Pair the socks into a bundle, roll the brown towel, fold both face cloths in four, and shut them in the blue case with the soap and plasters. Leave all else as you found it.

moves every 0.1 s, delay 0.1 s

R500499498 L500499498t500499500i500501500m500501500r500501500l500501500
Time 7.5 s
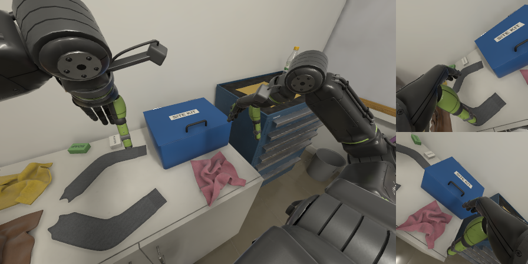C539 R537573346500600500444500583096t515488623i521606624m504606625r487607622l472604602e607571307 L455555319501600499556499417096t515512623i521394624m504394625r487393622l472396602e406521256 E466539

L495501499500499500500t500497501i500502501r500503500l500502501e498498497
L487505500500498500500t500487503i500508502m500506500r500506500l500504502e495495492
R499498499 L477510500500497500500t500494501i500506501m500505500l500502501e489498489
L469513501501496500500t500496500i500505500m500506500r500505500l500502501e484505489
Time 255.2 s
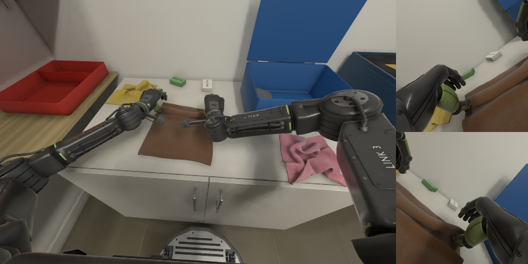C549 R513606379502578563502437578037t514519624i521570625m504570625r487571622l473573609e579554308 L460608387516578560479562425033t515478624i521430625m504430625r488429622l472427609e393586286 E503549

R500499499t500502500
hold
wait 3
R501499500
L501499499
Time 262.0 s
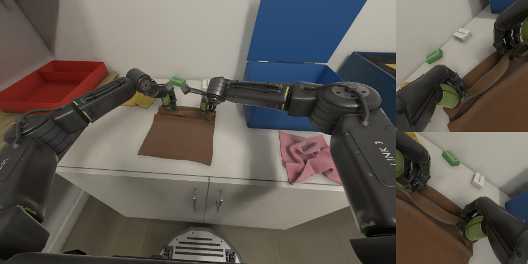C549 R506614378485599500506501600003t517541622i521559625m504559625r487556621l473558609e574551309 L469615386513599494465499406000t515456621i520441625m504444624r488445622l472443609e408569305 E503549

Ri499482493r500498500 Lt504475487i500519493r500502500l500502500
hold
Rt503526487 Li500520492m501508497r500502500l500502500
Rt503527486i500482493l500499500 Lt503475487
Lm501509496
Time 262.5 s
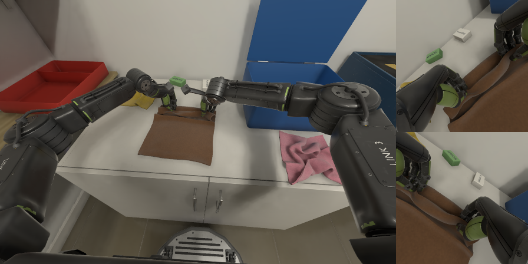C549 R506614378485599500506501600003t516541622i520559625m504559625r487554621l473556609e574551309 L469615386513599494465499406000t516455621i523443625m504444624r488448622l472446610e408569305 E503549

Rm501490496r500499500 Li496514494r500501500l500501500
Lm501509496r500501500
Ri500481492
Li498517492m501509496r500501500
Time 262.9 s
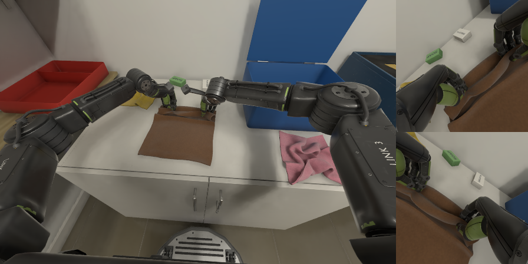C549 R506614378485599500506501600003t516541622i520558625m504559625r487553621l473555609e574551309 L469615386513599494465499406000t515448619i521445625m504445625r488449622l472447610e408569305 E503549

Rm500489496 Lt504482490i499518492l501501500
Rt502528486
Rl500499500
Rr500499500 Lm501509496
R501498500t501528485m501489495 L500498499t504483491m501508496
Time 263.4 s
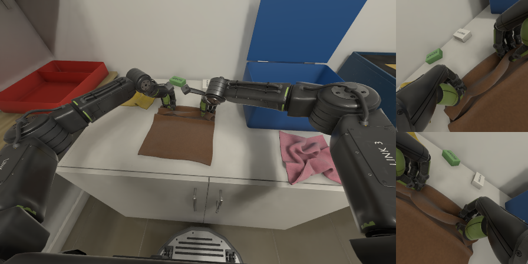C549 R506614378485599500506501600002t518541622i523558625m504558626r487553621l473555609e574551309 L469615386513599494465499406000t515449619i519444625m504446625r488450622l473448610e408569305 E503549

R501496502 L501495500t502492497i501513495m501505498r500498500l499498500
R501494504 L501492501t501508503i501503499m501499500r500493500l500495500
R501493506 L501491502t500516505i501498500m500496500r500493500l498491500
R501492506 L501491501t499521505i500495500m500493500r500493499l500494500
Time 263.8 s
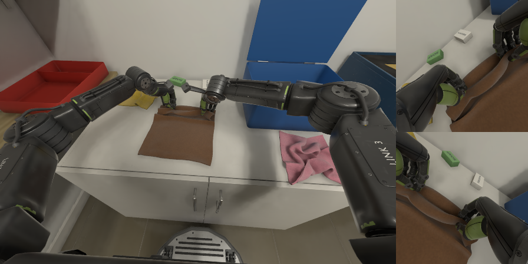C549 R507613380485599500506501600002t518541622i523558625m504558626r487552621l473554609e574550309 L469613386513599494465499406000t515451620i521444625m504445625r488446622l472445609e408568305 E503549

R500493505 L501493500m500493500r500494500l500494500
R501493504 L501494500t500509501i500494500m500494500r500493500l500493500
R501494504 L501495500t500503500l500494500
R501494503 L501495500499500500500t500504500i500494500m500495500r500494500l501493500
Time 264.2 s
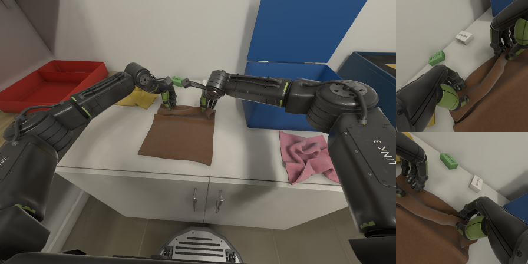C549 R507610382485599500506501600002t518541622i523558625m504558626r487552621l473554609e573550309 L469611387513599494465499406018t515470625i521438625m504437625r488437622l472436610e409567306 E503549

R501495503 L501495500
R501495502 L501495500499500500500t500505500i500494500m500494500r500494500l500494500
R500496502 L501496500498500500500m500496500
R500496502e495496501 L501496500498500501500t500506500i500495500m500495500r500495500l500495500
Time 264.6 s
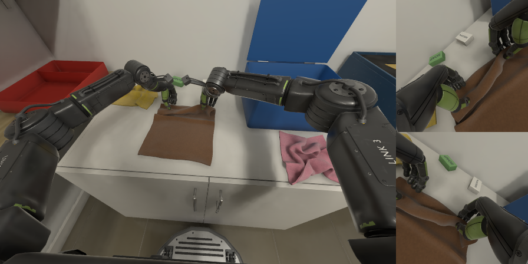C549 R507609384485599500505501600002t518541622i523558625m504558626r487552621l473554609e572549309 L469610387513599492465497406028t515474625i521431625m504431625r488431622l472429610e410566306 E503549

R501496501 L501497500498500501500
R501496501 L501498499498500501500t500506500i500495500m500495500r500495500l500494500
L501497499498500500500m500496500r500496500
R501498500 L501497500498500500500t501505500i500495500m500495500r500495500l500495500
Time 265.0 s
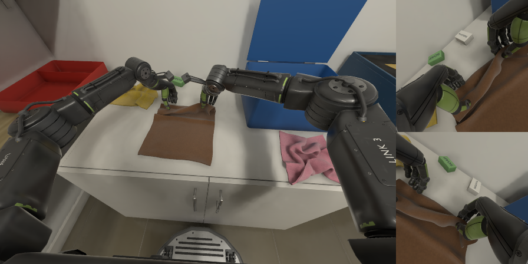C549 R507608385484599500506501600002t518541622i523558625m504558626r487552621l473554609e571548310 L469609387512599489465494407040t515481625i521426625m504426625r488425622l472423610e412565307 E503549

R501498500 L500498500497500501500
Lt500503500i500497500m500497500r500497500l500497500
L501499499499500501500t500502500
L501499499499500500500
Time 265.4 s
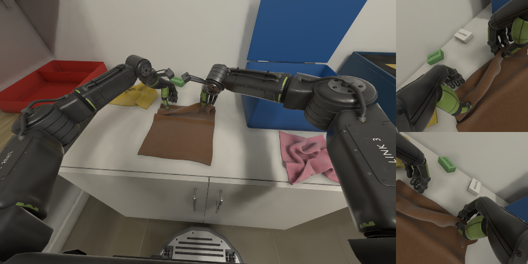C549 R507607385484599500506501600002t518541622i523558625m504558626r487552621l473554609e570548310 L469609388512598485465490407048t515485625i521422625m504421625r488421622l472418610e413564308 E503549

hold
hold
hold
hold
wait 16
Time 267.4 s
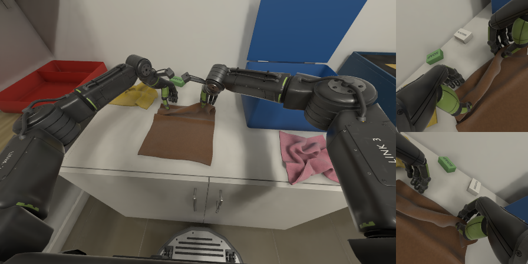C549 R507607385484599500506501600002t518541622i523558625m504558626r487552621l473554609e570548310 L469609388512598485465490407049t515485625i521421625m504421625r488421622l472418610e414564309 E503549

hold
hold
hold
hold
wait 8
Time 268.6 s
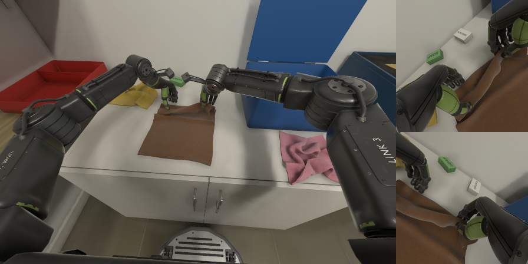C549 R507607385484599500506501600002t518541622i523558625m504558626r487552621l473554609e570548310 L469609388512598485465490407049t515485625i521421625m504421625r488421622l472418610e414564309 E503549

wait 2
R501497499501500500500 L501499498500499500500
R500494499503499499500 L502501496t500501500i500499500m500499500r500499500
R499492499504498499500 L502503495499498501500
R499491499504498499500 L502504494499497501500
R499491499504498500500 L503504494499497500500
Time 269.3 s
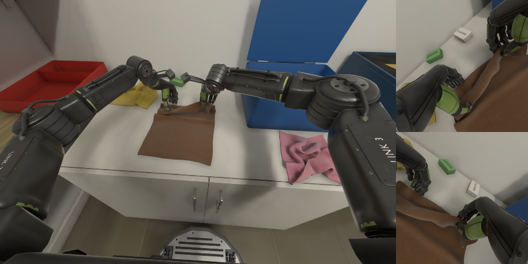C549 R506606385486599503504497600002t518541622i523558625m504558626r487552621l473554609e571547309 L470610387512598484467489406051t515486625i521421625m504420625r488420622l472418610e413565308 E503549

R499491499504498500500 L502504495499497500500
R499493499503498500500 L502503496
R500495499502499500500 L501502497500499500500
L501500498500499500500
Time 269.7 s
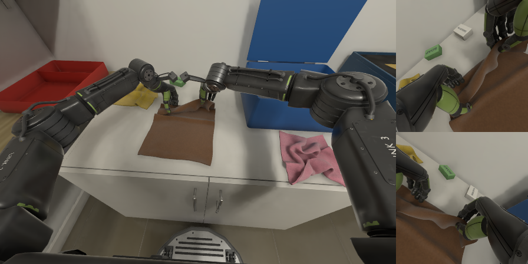C549 R506603386486599508501492600002t518542622i523558625m504558626r487552621l473554609e572546309 L470612385512598483470488405051t515486625i521420625m504420625r488420622l472418610e413565308 E503549

hold
hold
hold
hold
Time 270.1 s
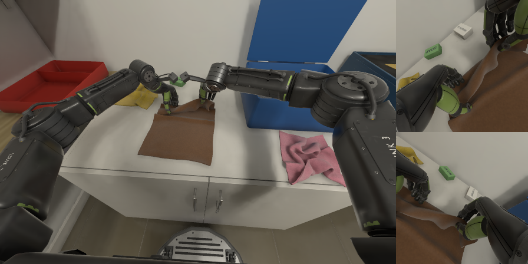C549 R506602386486599509501491600002t518542622i523558625m504558626r487552621l473554609e573545309 L471612385512598483471487405051t515486625i521420625m504420625r488420622l472418610e413566308 E503549

hold
hold
hold
hold
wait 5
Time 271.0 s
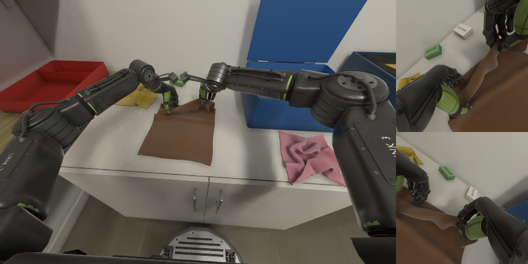C549 R506602386486599509501491600002t518542622i523558625m504558626r487552621l473554609e573545309 L471612385512598483471487405051t515486625i521420625m504420625r488420622l472418610e413566308 E503549

hold
hold
hold
hold
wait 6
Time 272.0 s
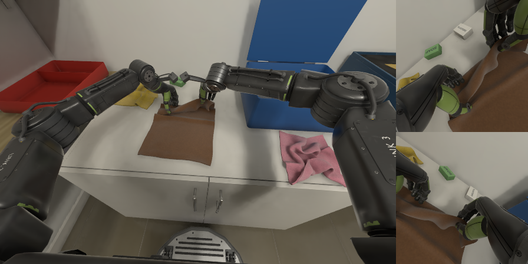C549 R506602386486599509501491600002t518542622i523558625m504558626r487552621l473554609e573545309 L471612385512598483471487405051t515486625i521420625m504420625r488420622l472418610e413566308 E503549

hold
hold
hold
hold
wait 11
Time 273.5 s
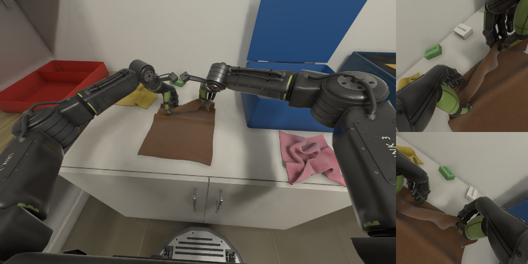C549 R506602386486599509501491600002t518542622i523558625m504558626r487552621l473554609e573545309 L471612385512598483471487405051t515486625i521420625m504420625r488420622l472418610e413566308 E503549

hold
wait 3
R500498499501498500500 L503499499501501499500
R501498499501496501500 L507499499501502497500t500499500r500501500l500501500
R501499499500495503500 L510500498502502496500t500494500i500503500m500501500
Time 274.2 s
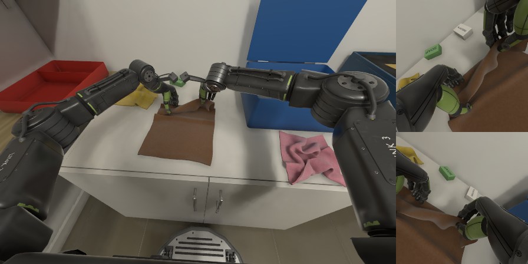C549 R506602386486599509500491600002t518542622i523558625m504558626r487552621l473554609e573545309 L471612385513598484471488405051t515486625i521420625m504420625r488420622l472418610e413566308 E503549

R501499499499494503500 L512501498503501496500t500497500m500503500r500502500l500502500
R502499499499493502500 L512502499505500497500t500494499i500503500m500502500r500502500
R502499499500493502500 L511503499505499497500t500500499m500503500r500502500l500502500
R501499499500495502500 L508504498504499498500t500501500
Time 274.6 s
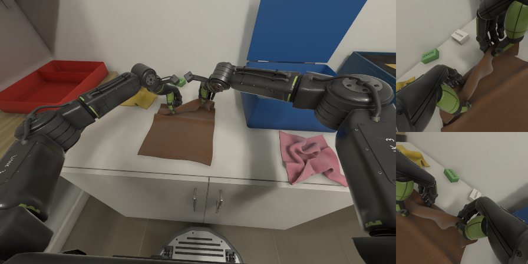C549 R506602386482598507492491599002t519542622i523558625m504558626r487552621l473554609e575547308 L476613385518598488468494405044t515482624i521423625m504422625r488421622l472420610e412568307 E503549

R500499499500497501500 L505502499503499498500m500501500r500501500e498500499
R500499499500498501500 L503500499502499499500e499498500
L501499499
hold
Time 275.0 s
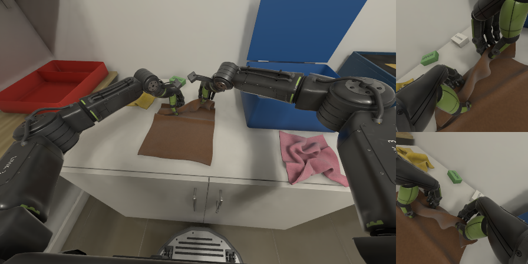C549 R506602386480598506486491599002t519542622i523558625m504558626r487552621l473554609e577548308 L478614385521598493470499405044t515483624i521424625m504424625r488423622l472421610e411569307 E503549

hold
Lr500504500l500504500
Lt500491499i500504500m500502500r500506500l500506500
Lt501483497i500509499m500504499
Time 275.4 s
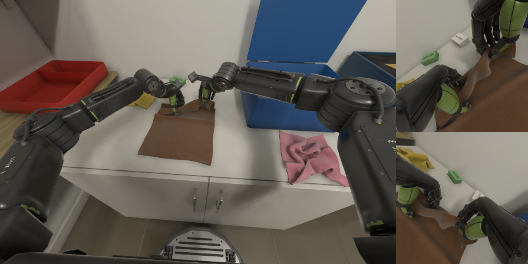C549 R506602386479598506486491599002t519542622i523558625m504558626r487552621l473554609e577548308 L478614385521598493470499405044t515483624i521424625m504424625r488425622l472423610e411569307 E503549

Lt502478495i500512498m500507499r500504500l500503500
L500499500t502482495i500511498m500508499r500504500l500504500
Lt501491498r500505500l500505500
Lt499500501m500504500r500506500l500506500
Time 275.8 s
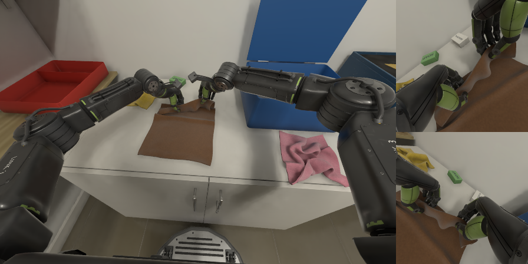C549 R506602386479598506486491599002t519542622i523558625m504558626r487552621l473554609e577548308 L478615385520598493470499405010t517460619i521437623m504432624r488431622l472429610e412569307 E503549

Lt499505503i500500501r500505500l501505500
Lt499506502i500499501
Lt499508502i500497501m500499501r500499500l500499500
L501499500t499505502r500502500l500502500
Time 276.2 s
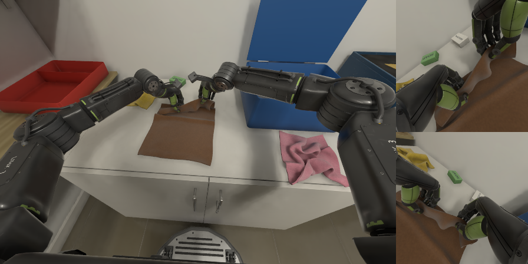C549 R506602386479598506486491599002t519542622i523558625m504558626r487552621l473554609e577548308 L478615385521598493470499405013t516464622i521437624m504434624r488437622l473435610e412569307 E503549

Lt500499500i500501500m500500501
Lt501489497i500505499m500503499
L500498499t502480493i500510497m500506498
L500498500t503474489i500514495m500508497r500501500l500501500
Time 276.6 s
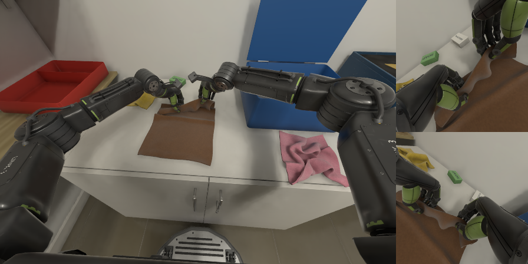C549 R506602386479598506486491599002t519541622i523558625m504558626r487552621l473554609e577548308 L478615385520598493470499405009t516461621i521439624m504435625r488438622l473436610e412569307 E503549

Lt503479490i499513496m500507498
Lt502480490i499514495r500502500l500502500
Lt502479489i499515495m501506498r500502500l500502500
Lt503478489m501506498r500503500l500503500
L501499500i500516494m501507498
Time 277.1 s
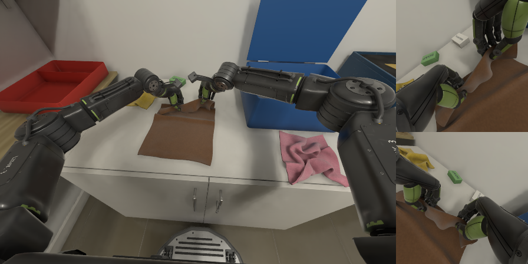C549 R506602386479598506486491599002t519541622i523558625m504558626r487552621l473554609e577548308 L478614386521598493470499405001t516456621i521440624m504439624r488441622l472439610e412569307 E503549

Lr500502500
Lt503477488i499517494m500508497r500502500l500502500
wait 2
Li499518493m500508497r500501500
hold
Lt502476488m501508497l500501500
Li498518493
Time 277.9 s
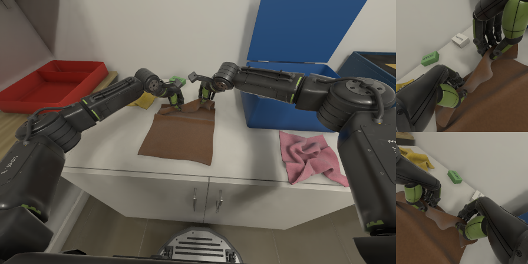C549 R506602386479598506486491599002t519541622i523558625m504558626r487552621l473554609e577548308 L478614386521598493470499405000t517455621i522440625m504441625r488444622l472443610e412569307 E503549

Lt502476487m501508497r500501500
Lt502476487i498519493l500501500
hold
Lr500501500
Lt502475486i498520492m501509496
hold
hold
Lm500509496
hold
hold
Ll500501500
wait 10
R500500499500499500500 L499494501502502500500
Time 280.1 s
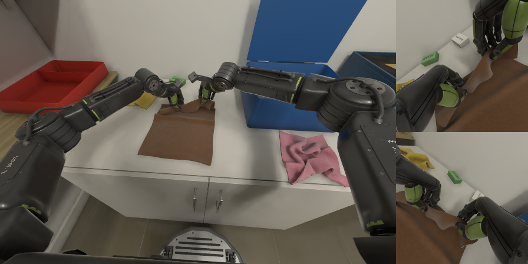C549 R506602386479598506486491599001t519541622i523558625m504558626r487552621l473554609e577548308 L478614386521598493470499405000t517455622i521440625m504441625r488446622l472445610e412569307 E503549

R500501499 L498489503503503500500
R500502500501498500500 L498483505505505500500
R501503500502497499500 L498481505506506500500
R501503500503498499500 L497483505508506499500
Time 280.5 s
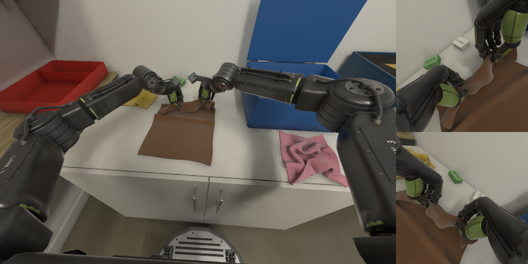C549 R506603386479598506484491598001t519542622i523558625m504558626r487552621l473554609e577548308 L478611387520598496466503406000t517455622i521440625m504441625r488446622l472445610e412568307 E503549

R500502499504499500500 L498487503509505499500
R500501498506499500500 L498493500510504499500
R501499497508500499500e504499499 L498497498512502499500
R501499496511501498500 L499499496513501498500
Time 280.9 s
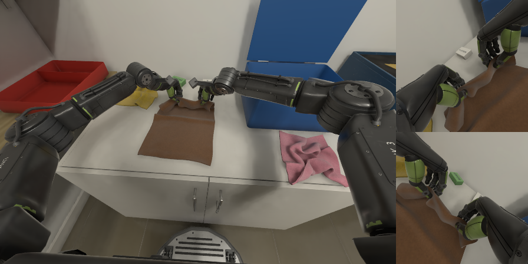C549 R506604386480597512482485597001t519542622i523558625m504558626r487552621l473554609e578550308 L476605390521597507459516410000t517455621i521440625m504441625r488446622l472445610e408568305 E503549

R500499495514501498500 L499499496514501498500
R500501493515500499500 L499500496514501498500
R500500494516500499500i496480492e508514497 L500500496514500498500t502475487e493508494
R500500494516500498500l500499500e505514498 L500500496514500498500e491514488
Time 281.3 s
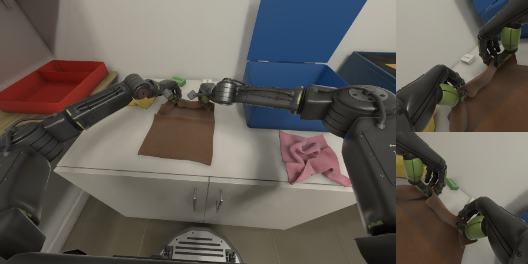C549 R506604386483594531483467593001t519542622i523559625m504558626r487552621l473554609e582552307 L476605389524593526458535416000t517455621i521440626m504441625r488446622l472445610e402572300 E503549

R500500494515500498500t501527486 L499500495514500497500
R500501494514500498500r500499500 L499501494514500497500r500501500
R500502493514500498500t502527486i502478491 L499501494514500498500m501510496
R500502492514500499500 L499502494514500498500
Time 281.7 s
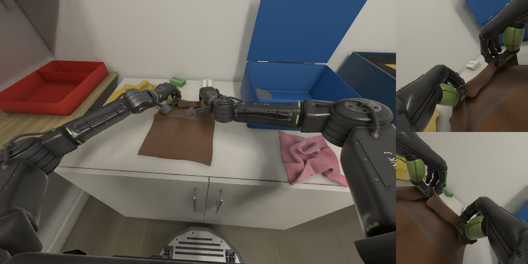C549 R506605384486585551482447583001t517543622i517560626m504557626r487552621l473553609e584559306 L476606388527585545460553425000t517454621i521439626m504441625r488446622l472445610e399580295 E503549

R500502492513500499500e500516498 L499502493514500498500i498522491
R500502493512500498500e500513498 L499502492512500499500l500501500
R499502493511500498500e499513498 L499502493511500499500
R500502494508500499500e499511498 L500501495509500499500
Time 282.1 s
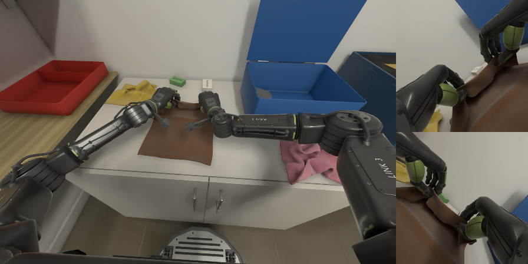C549 R505605382488574566480433571000t518544622i518561626m504558626r487551621l473553609e585566304 L475607386529574561461567437000t516454621i519439626m504442625r488447622l472445610e399592287 E503549

R501501496506500500500e499507499 L500501496505499499500
Re501503499 L500500498503499499500
L500500499
hold
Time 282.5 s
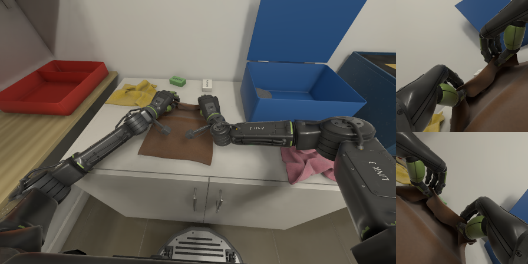C549 R505606381489568573479427565000t518544622i518561626m504558626r487551621l473553609e585569304 L475607385530568567462573443000t516454621i518438626m504442625r488447622l472446610e401599283 E503549

hold
hold
R501502499 L500501499
R501504499499500500500 L500504499499500500500
R500507498498500500500 L501507498498500501500
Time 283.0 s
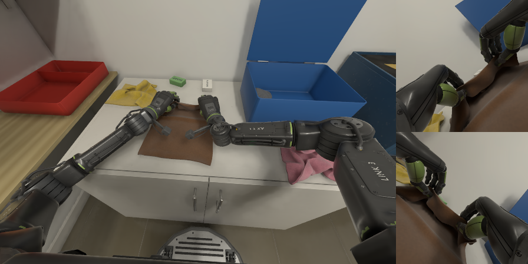C549 R505607381489568573479427565000t518544622i518561626m504558626r487551621l473553609e585569304 L475608385530568567462573443000t516454621i518438626m504442625r488447622l472446610e401599283 E503549

R500509498496500500500 L501508497496500501500
R501510496494500501500 L500509496493500501500
R501509494492500502500 L500509495491500501500
R501507495491500501500 L501507495491501501500
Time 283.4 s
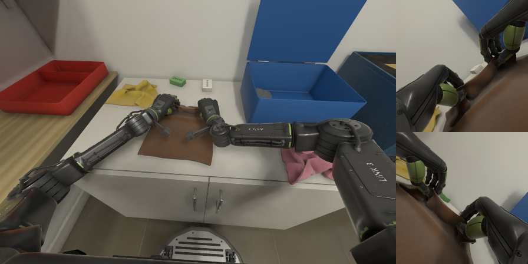C549 R505611380488573568480432570000t518544622i518561626m504558626r487551621l473553609e585570304 L475612384529573562461568438000t516454621i518439626m504442625r488447622l472446610e400598284 E503549

R501504498492500501500 L500504497492501501500t503475486
R501502500494500501500 L500502499494500501500
R501501500496500501500 L500501499496500501500
R501499499498500500500
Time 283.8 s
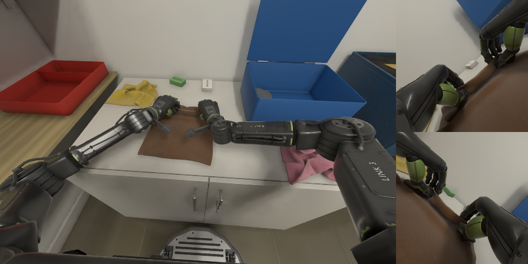C549 R505614379487579559481439577001t518544622i518560626m504558626r487551621l473553609e585569304 L475615383528580553460561431000t516454621i518439626m504442625r488447622l472446610e398592286 E503549

hold
hold
hold
R501499499499500500500t501520491i502481493m500491496 L501498500499500500500t502482491i502519493m500507496
R501498499498500500500t500517493i502483494m500492496 L501498499498500500500t502484493i502517494m500507497
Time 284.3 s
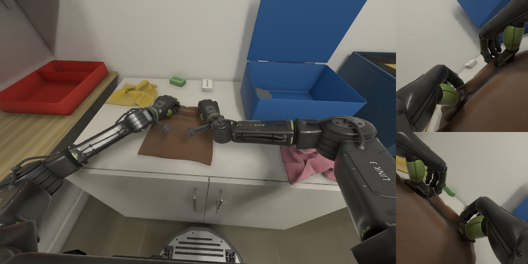C549 R505614379487580558481440578001t518544622i518560626m504558626r487551621l473553609e585569304 L475615383528580553460560431000t516454621i518439626m504442625r488447622l472446610e398591287 E503549

R501497499497501501500t499511495i501487495m500494497r500502500l499502500 L501498499497500501500t501490496i501514496m501505498r500499500l500498500
R500497498495500501500t496498500i499495498m501501499r500508500l499507500e499491502 L501498498495500501500t498504500i500506498m501500499r500494500l500494500
R500497498493500501500t496490502i500500499m501505500r500511500l500508500 L501497498493500501500t498513502i500500499m500497500r500492500l500493500
R500497498492500501500t496487502i500502499m500506500l500508500 L501496497492500501500t497514502i500498499m500495500r500492500l501494500
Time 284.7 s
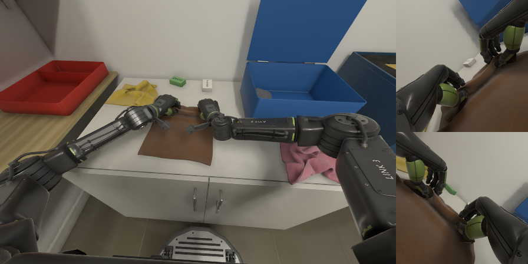C549 R505614378486584553482445582002t518541622i521560626m504557625r487556621l472557609e585567304 L475615382528584548460555427002t517457622i521439626m504441625r488443622l472442610e397589289 E503549

R500497497491500501500t497486502i500505500m500508501r500507500l500508500 L500496496491500502500t498515502i500495499m500493500r500493500l501493500
R501495496490500501500t499492501i500505500m500505500r500505500l500507500 L500496496490500502500i500494500m500494500r500494500l500493500e498480510
R501495496489500502500t500495500i500505500m500504500r500505500l500506500 L501496496488500502500m500496500r500495500l500493500e500478512
R501496496487500502500t500497500i500505500m500504500r500505500l500505500 L501495496487500502500t500504500i500495500m500495500r500494500l500493500
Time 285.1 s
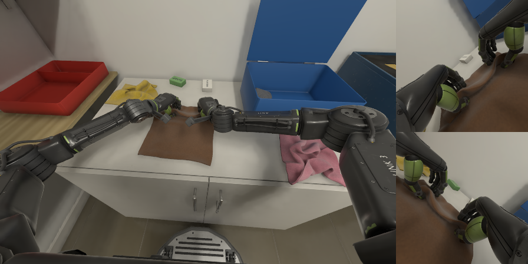C549 R505613377485590541483457589023t515527625i521565625m504565625r487565621l473567609e585562305 L475614381525590535458543420024t515473624i521434625m504434625r488434622l473433610e397581292 E503549

R501496496486500502500t500497500i500505500m500504500r500505500l500505500 L501495495487500502500i500496500
R501496495486500502500t500496500i500504500m500505500r500505500l500505500 L501496494486500502500t500505500i500495500m500495500r500495500l500495500
R501497494487501501500t500495500i500504500m500504500r500505500l500504500 L500497494486500502500r500496500
R501497494487500501500t500495500i500504500m500504500r500504500l500504500e496485502 L501497494487500502500t500506500i500495500m500495500r500495500l500495500e505494505
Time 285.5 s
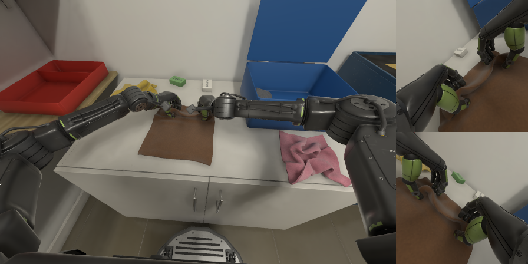C549 R505612374482596522484475596032t515523625i521571625m504571625r487571621l473574609e585556306 L475613378523596516458524413034t515477624i521429625m504428625r488428622l473426610e398574297 E503549

R501497493487500502500t500495500i500505500m500504500r500504500l500504500 L501498492487500502500i500496500r500496500e507491508
R500498492488500502500t500496500i500504500m500505500r500504500l500504500 L501498491488501502500t501505500i500495500m500495500r500495500l500495499e505489507
R500501490490500501500t500496500i500504500m500504500r500504500l500504500 L500500491490500502500
R500503490492500501500t500496500i500504500m500504500r500504500l500504500 L500502490492500501500t500503500i500497500m500497500r500497500l500497500
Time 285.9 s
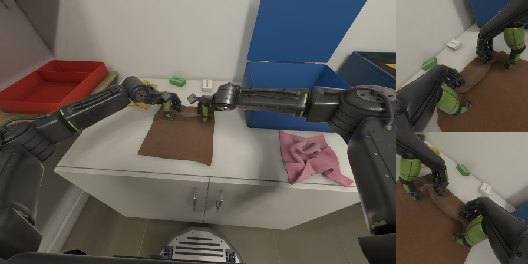C549 R505612371479598504484493598044t515518625i521576625m504576625r487577621l473579609e584551306 L475613374520598498457507410045t515483624i521423625m504423625r488422622l473421609e400570300 E503549

R500503491494500501500 L500503491494500501500t500502500l500498500
R501502493 L500502493
R501501496498500500500 L500501496498500500500
R501500498 L500500498499500500500
